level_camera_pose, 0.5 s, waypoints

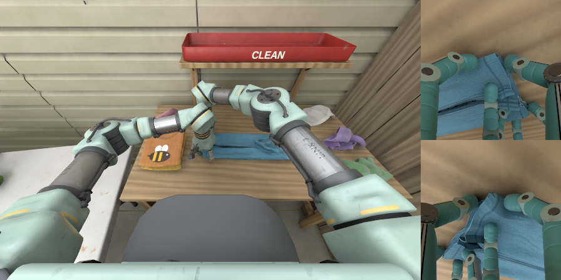R -11 523 496, 7 100 -2, 100 -7 -1, 35, tips 0 -25 146, 22 13 146, -22 13 146. L -18 523 386, 7 99 12, -100 7 0, 35, tips 0 26 146, 22 -13 146, -22 -13 146. Base. Head 0 48. Camera 539, 0 75 67, 100 0 0
R497631374507600498600493499035t500500500i500500500m500500500 L496631347507599512400507500035t500500500i500500500m500500500 B500500500 E500500

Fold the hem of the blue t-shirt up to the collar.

R497632374507600498600493500000t500517494i480489491m519489491 L496632347507599512400507500000t500480494i477513490m523513490
